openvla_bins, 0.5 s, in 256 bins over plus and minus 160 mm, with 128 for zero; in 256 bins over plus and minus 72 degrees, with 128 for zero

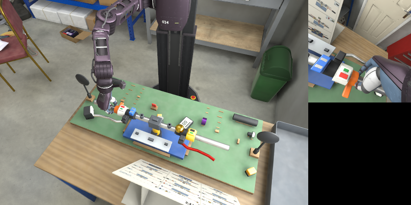R -175 26 886, 31 34 89, -53 84 -13, 7, tips 7 26 103, 13 54 105, 6 37 53, -8 36 48, -18 35 43. Base. Camera 1725, -5 -59 -80

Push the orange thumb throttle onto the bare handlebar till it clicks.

139 130 125 129 130 133 19 127 122 130 128 132 129 128 127 131 128 127 130 128 127 131 128 128 128
